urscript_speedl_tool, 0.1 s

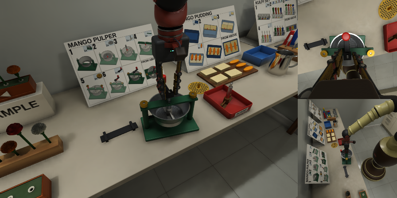R 43 330 421, -1 100 0, 97 0 23, 34. Base. Camera 506, -5 65 75, 100 7 0

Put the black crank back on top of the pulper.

speedl(in_tool([-0.003, 0.000, -0.002, 0.00, 0.00, 0.00]), a=5)
rq_move(171)
set_base([0.000, 0.000, 0.00])
